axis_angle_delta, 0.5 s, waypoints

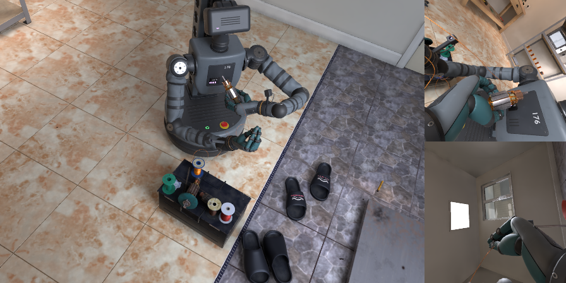R 485 23 565, -7 47 88, 100 5 5, 0, tips 16 44 125, 25 50 126, 7 48 126, -10 43 56, -22 42 51. L 241 16 518, -97 -18 -14, -21 91 35, 35, tips 14 -22 124, 23 -73 125, 6 -70 125, -10 -43 56, -22 -42 51. Camera 1254 -508 1595, -57 26 -78, 29 95 11

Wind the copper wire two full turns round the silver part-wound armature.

right position: 1.9 -0.1 -0.1; rotation: 0.40 -0.61 0.68 0.1; gripper: 0.0; thumb: 0.0 1.3 -0.4; index: -0.3 -0.8 -0.3; middle: -0.1 -0.6 -0.3; ring: 0.0 -0.1 0.0; little: 0.1 -0.1 0.0
left position: -0.1 0.0 0.1; rotation: -0.95 -0.02 -0.30 0.1; gripper: 2.0; thumb: 0.4 -3.1 -1.0; index: -0.1 1.9 -0.5; middle: 0.0 1.5 -0.5; ring: 0.0 0.1 0.0; little: 0.1 0.1 0.1
